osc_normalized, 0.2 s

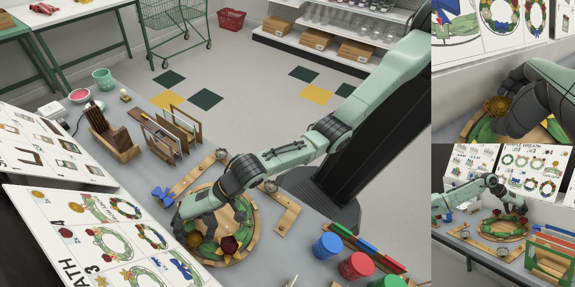R 870 18 56, 25 30 -92, 79 -61 1, 47, tips 19 22 148, 30 88 150, 8 87 149, -14 52 68. Camera 933 227 711, -34 -56 -76, -86 52 1

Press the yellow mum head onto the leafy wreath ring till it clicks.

[-0.002, 0.002, 0.007, 0.000, 0.000, 0.000, 0.18, -0.002, -0.007, 0.001, 0.001, 0.008, 0.001, 0.001, 0.007, 0.000, 0.000, 0.000, 0.000]
